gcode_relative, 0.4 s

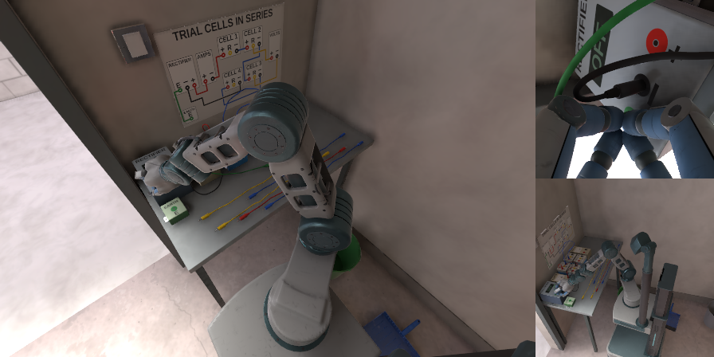R 611 156 123, 70 31 -64, -71 45 -55, 4, tips 0 -13 156, 9 0 154, 0 9 154, -13 0 157. Base. Head -34 50. Camera 4 120 696, 53 -36 -77, -56 -83 0

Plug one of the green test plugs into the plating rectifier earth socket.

G91 G1 X-0.3 Y0.2 Z0.2 A0.0 B0.0 C0.0 S21.0
M100 (thumb) 0.0 -10.3 4.6
M100 (index) 12.1 0.0 6.3
M100 (middle) 0.0 11.7 6.3
M100 (ring) -15.1 0.0 6.8
